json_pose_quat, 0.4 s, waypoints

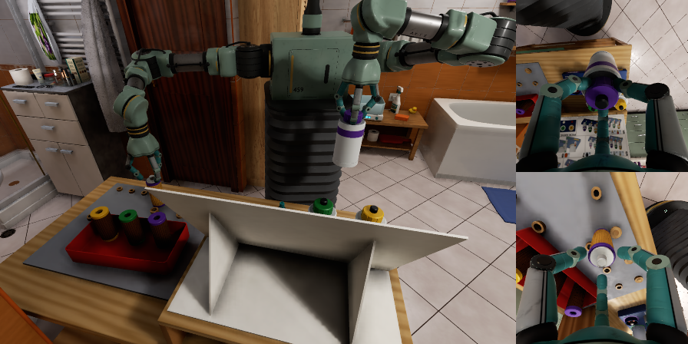R 305 -555 135, 0 0 -100, -26 97 0, 52, tips 0 -34 147, 30 17 147, -30 17 147. L 356 71 353, 0 0 -100, -19 98 0, 38, tips 0 26 144, 22 -12 145, -26 -13 145. Base. Camera 1042 -192 626, -83 0 -55, 1 100 -2
{"right": {"position": [0.305, -0.555, 0.135], "rotation": [0.001, -0.132, 0.991, 0.001], "gripper": 0.052, "thumb": [0.000, -0.034, 0.147], "index": [0.030, 0.017, 0.147], "middle": [-0.030, 0.017, 0.147]}, "left": {"position": [0.356, 0.071, 0.353], "rotation": [0.002, 0.094, -0.996, -0.001], "gripper": 0.038, "thumb": [0.000, 0.026, 0.144], "index": [0.022, -0.012, 0.145], "middle": [-0.026, -0.013, 0.145]}, "base": [0.000, 0.000, 0.000]}

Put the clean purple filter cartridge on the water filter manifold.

{"right": {"position": [0.306, -0.553, 0.107], "gripper": 0.056, "middle": [-0.029, 0.017, 0.147]}, "left": {"gripper": 0.023, "thumb": [-0.001, 0.000, 0.132], "index": [-0.012, 0.002, 0.123], "middle": [0.016, 0.009, 0.111]}}
